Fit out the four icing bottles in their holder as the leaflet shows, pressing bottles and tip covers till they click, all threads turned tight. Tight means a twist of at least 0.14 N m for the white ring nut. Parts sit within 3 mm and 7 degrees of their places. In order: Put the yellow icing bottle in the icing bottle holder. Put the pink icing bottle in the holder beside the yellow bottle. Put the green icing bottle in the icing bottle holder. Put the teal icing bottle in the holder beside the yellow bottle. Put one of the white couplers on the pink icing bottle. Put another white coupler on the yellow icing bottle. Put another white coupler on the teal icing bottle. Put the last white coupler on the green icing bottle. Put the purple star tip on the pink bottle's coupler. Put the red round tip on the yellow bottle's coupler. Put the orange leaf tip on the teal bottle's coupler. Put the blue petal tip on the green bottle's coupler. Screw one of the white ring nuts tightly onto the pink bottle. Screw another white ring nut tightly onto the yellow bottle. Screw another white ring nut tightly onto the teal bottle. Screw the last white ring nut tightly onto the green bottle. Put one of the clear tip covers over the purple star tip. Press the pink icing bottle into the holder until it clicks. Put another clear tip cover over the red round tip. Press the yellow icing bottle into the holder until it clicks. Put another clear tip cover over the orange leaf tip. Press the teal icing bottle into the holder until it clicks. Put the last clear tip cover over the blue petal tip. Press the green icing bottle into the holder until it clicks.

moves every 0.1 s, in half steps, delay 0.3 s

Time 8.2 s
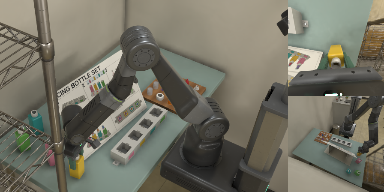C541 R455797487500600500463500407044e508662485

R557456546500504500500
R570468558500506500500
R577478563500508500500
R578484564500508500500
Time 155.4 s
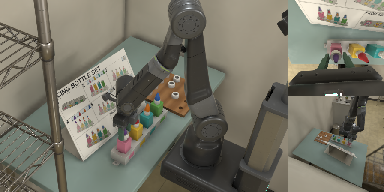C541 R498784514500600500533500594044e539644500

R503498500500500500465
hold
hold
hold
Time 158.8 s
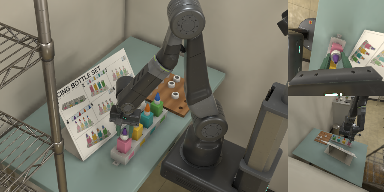C541 R498785513500600500406500535034e538644500

R501500501500582500500
R501500501500560500510
R501500501501532499500
hold
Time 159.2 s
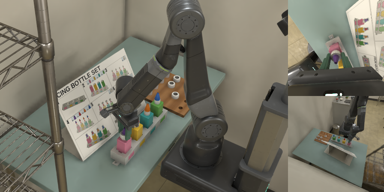C541 R498785513500600499454500589034e538644500

hold
hold
R501498499
R501498499500496500500
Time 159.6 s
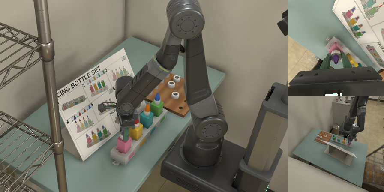C541 R498785514500600500474500596045e538644500

R500500500500478500500
R501500501500456500500
R501500501499430501500
R503498500499408501500
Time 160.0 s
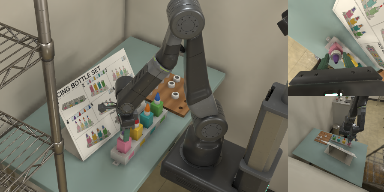C541 R498785513500600500470500596044e538644500

R500498500500400500500
R500500500500398500500
R500500500500398500500
R503500500500398500500
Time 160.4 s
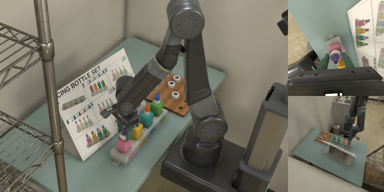C541 R498785514500600500424500565044e539644500

R503500500500396500500
R501500501500396500500
R500498500500398500500
R500498500500398500500
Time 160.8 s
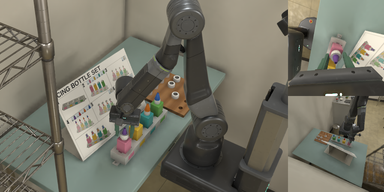C541 R498785513500600500400500494044e538644500

R500500500500398500500
R501500501500398500500
R501500501500398500500
R501498501500396500500
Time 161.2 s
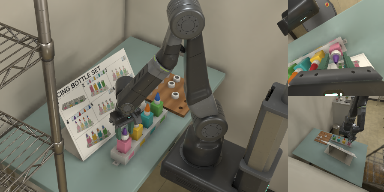C541 R498785513500600500433500426044e538644500

R500500500500396500500
R500500500500398500500
R503500500500398500500
R503498500500398500500
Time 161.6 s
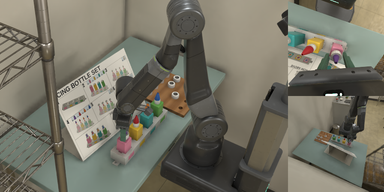C541 R498785514500600500503500400044e538644500

R501498501500398500500
R500500500500398500500
R500500500500396500500
R500500500500396500500
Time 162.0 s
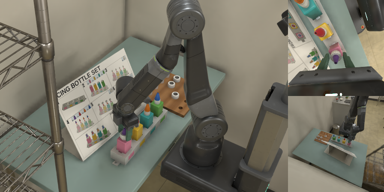C541 R498785513500600500571500430044e539644500

R501498501500398500500
R503500500500398500500
R503500500500398500500
R500500500500398500500
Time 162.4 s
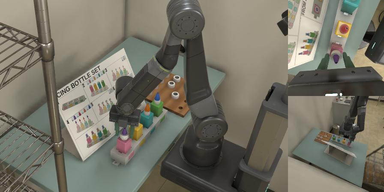C541 R498785513500600500600500499044e538644500

R500498500500398500500
R501498501499400501500
R501500501499418501500
R501500501500442500460
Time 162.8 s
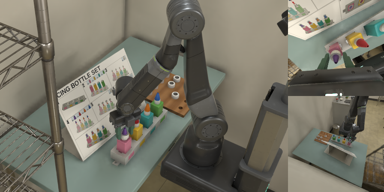C541 R498785513500600500573500569044e538644500

R501500499500468500460
R501500499500490500460
hold
R501498501500500500500
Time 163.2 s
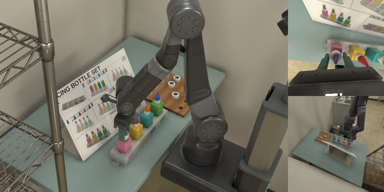C541 R498785514500600500527500596044e538644500

R500498500500500500490
R500498500500500500490
R500498500500500500490
hold
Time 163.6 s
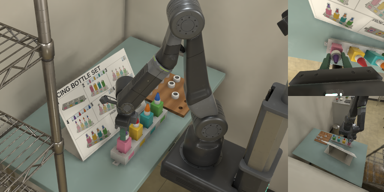C541 R498785513500600500525500597034e538644500

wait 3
R500498500500522500500
R500498500500546500500
R500498500501572501500
R501498501501592501500
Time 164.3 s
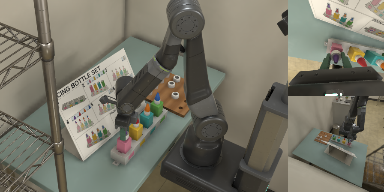C541 R498785513500600500531500595034e538644500

R501498501500600500500
R501498501500602500500
R501498501500602500500
R501498501500602500500
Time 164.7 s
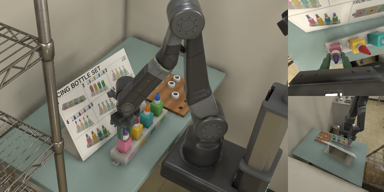C541 R498785513500600500581500559034e538644500

R501498501500604500500
R501498501500604500500
R501498501500602500500
R501498501500602500500
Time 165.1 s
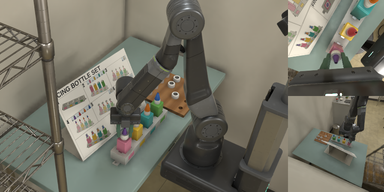C541 R498785513500600500599500486034e538644500

R501498501500604500500
R501498501500604500500
R503498500500602500500
R503498500500602500500
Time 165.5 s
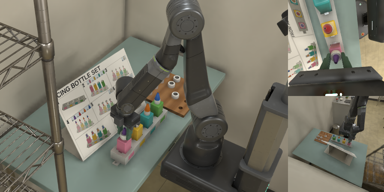C541 R498785513500600500561500421034e538644500

R503498500500602500500
R503498500500604500500
R503498500500604500500
R503498500500602500500
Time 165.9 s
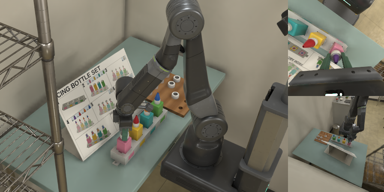C541 R498785513500600500490500401034e538644500

R503498500500602500500
R503498500500604500500
R503498500500604500500
R503498500500602500500
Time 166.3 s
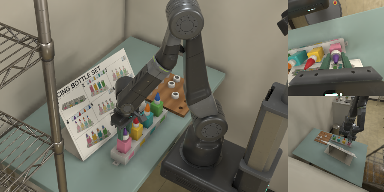C541 R498785514500600500424500436034e538644500

R501498499500602500500
R501498499500602500500
R501498499500602500500
R501500501500604500500
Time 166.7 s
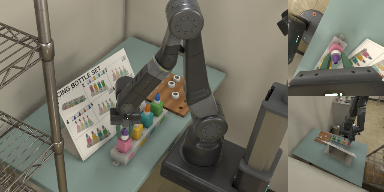C541 R498785514500600500400500507034e538644500

R501500501500604500500
R500498500500600500500
R501498499500580500500
R500498500501558501510
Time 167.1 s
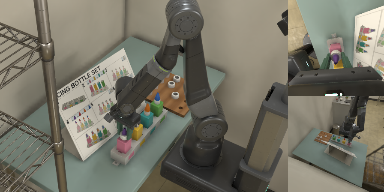C541 R498785514500600500433500575034e538644500

R501500501501532501500
hold
hold
R500498500500500500500
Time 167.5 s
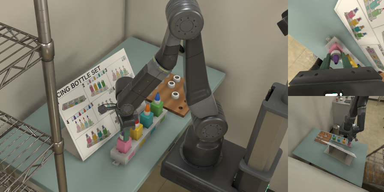C541 R498785513500600500473500596034e538644500

hold
R503500500500496500500
R503500500500478500500
R501500501500458500500
R500498500499432501500
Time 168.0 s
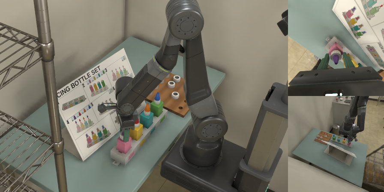C541 R498785513500600500473500596044e538644500

R500498500500410500500
R501500501500402500500
R501500501500400500500
R501500501500400500500
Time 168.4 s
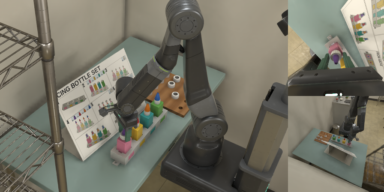C541 R498785513500600500438500579044e538644500

R501498499500400500500
R501500499500400500500
R500500500500400500500
R501500501500400500500
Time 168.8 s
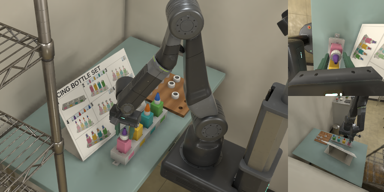C541 R498785514500600500401500516044e538644500

R501498501500400500500
R501498501500400500500
R500500500500404500500
R500500500500422500500
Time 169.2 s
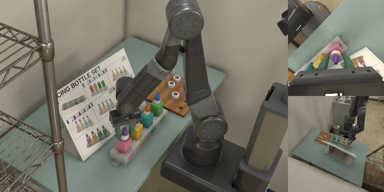C541 R498785513500600500417500444044e538644500

R501500499500442500460
R503498500500468500460
R501498501500490500460
R501500501
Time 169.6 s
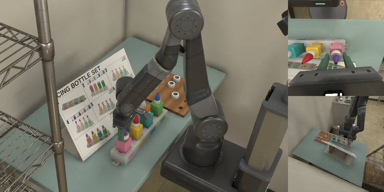C541 R498785513500600500467500406044e538644500

R500500500500500500460
R501500501500500500490
R501500501500500500490
R501500501500502500490
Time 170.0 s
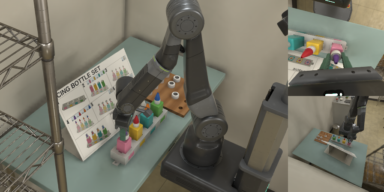C541 R498785513500600500475500403035e538644500

hold
R501500501500500500500
hold
hold
hold
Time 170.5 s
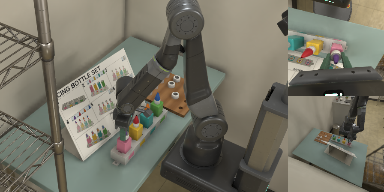C541 R498785513500600500475500403034e538644500

R501498501500516500500
R501498501500536500500
R501496501500558500500
R501494501500574500500
R501494501500580500500
R501494501500580500500
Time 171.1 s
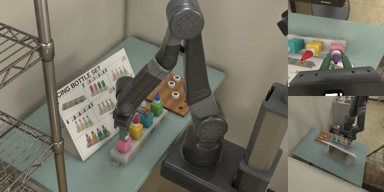C541 R498785513500600500458500409034e538644500

R501494501500582500500
R501494501500582500500
R501494501500582500500
R501494501500580500500
